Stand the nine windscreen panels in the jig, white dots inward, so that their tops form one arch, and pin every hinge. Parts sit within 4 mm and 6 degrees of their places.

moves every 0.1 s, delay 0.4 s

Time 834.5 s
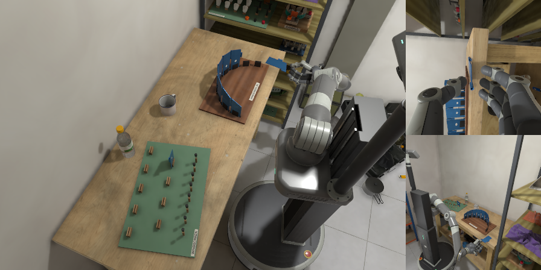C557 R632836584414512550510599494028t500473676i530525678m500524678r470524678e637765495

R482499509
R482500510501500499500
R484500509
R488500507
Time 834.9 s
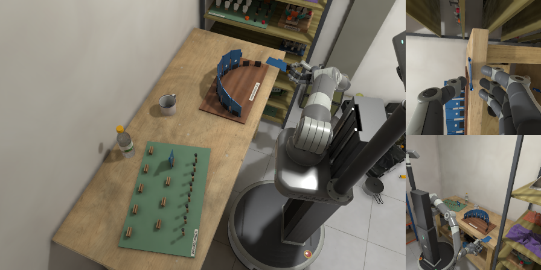C557 R630835585415512551512599497028t500473676i530525678m500524678r470524678e635762496

R491499505
R494500503
R497500502
hold
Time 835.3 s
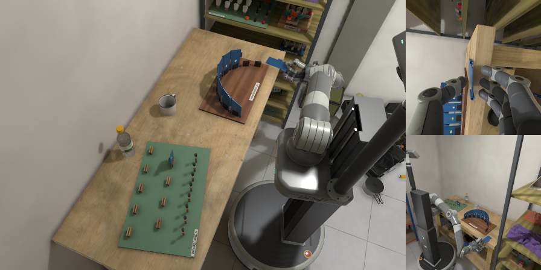C557 R622835589415513551514599498028t500473676i530525678m500524678r470524678e631762498

hold
hold
Rt500505500i500495500m500495500r500495500
hold
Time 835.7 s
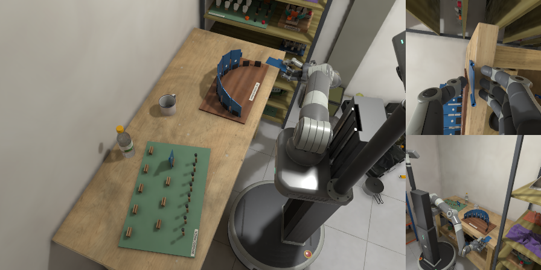C557 R620835590415513551514599498028t500473676i530525678m500524678r470524678e630762498

Rt500505500i500495500m500495500r500495500
Rt500505500i500494500m500495500r500494500
Rt500505500i500495500m500495500r500495500
Rt500505500i500494500m500495500r500494500
Rt500505500i500494500m500495500r500494500
Rt500505500i500494500m500495500r500494500
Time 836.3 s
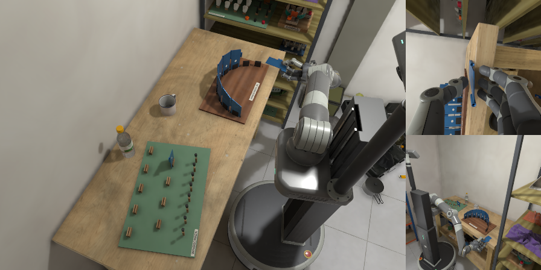C557 R620835590415513551514599498018t500478676i530520678m500519678r470520678e630762498

Rt500505500i500494500m500495500r500494500
Rt500505500i500494500m500495500r500493499
Rt500502500m500495500
Rt500505498i500497499m500498499r500496498
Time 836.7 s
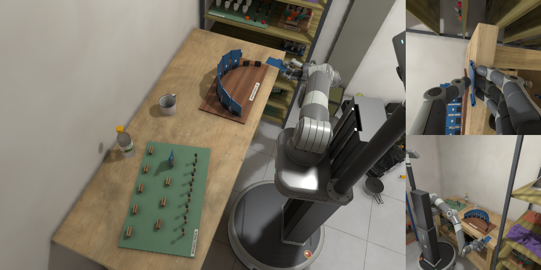C557 R621835590415513551514599498007t500483676i530513678m500514678r470515679e630762498

Rt500512494i500495497m500496497r500493497
Rt500517491i500492495m500494496r500491496
Rt500516492
Ri500492496m500493497r500490496
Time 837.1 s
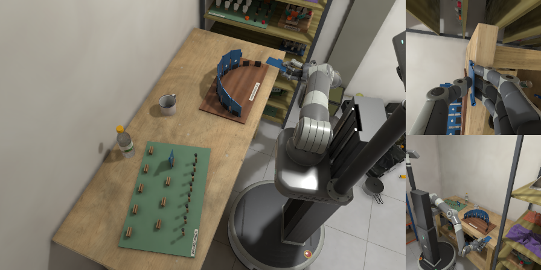C557 R621835590415513551514599498000t500486676i530508679m500509678r470511679e630762498

Rt500515493i500492497
hold
hold
hold
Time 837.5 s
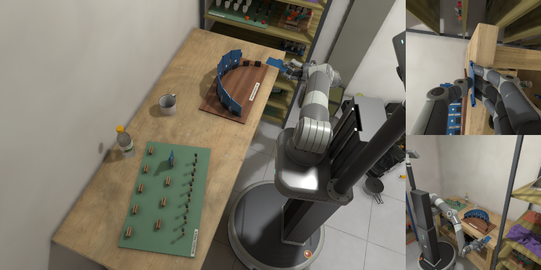C557 R621835590415513551514599498000t500488675i530508677m500508677r470511678e630762498

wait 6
R499498500
R499495500
R499491500
R499487500e494489504
R499482500
R500481500
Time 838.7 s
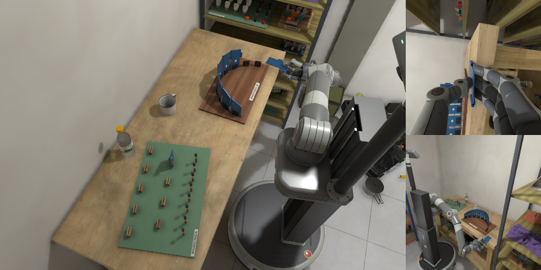C557 R620834590415513551514599498000t500488675i530508678m500508677r470510678e630761498

R500487500
hold
hold
R500499500500501499500
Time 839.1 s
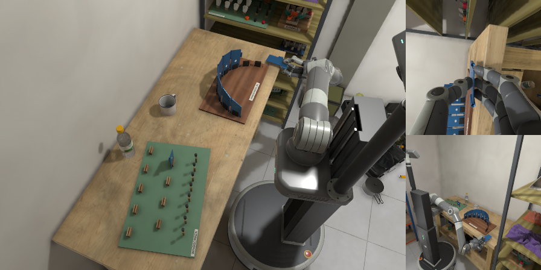C557 R620827590415513551514599498000t500488675i530508678m500508677r470510678e627754500

R500496499499502498500
R499493499496504496500
R498492499494505494500i500490496m500494498
R497489498492506491500
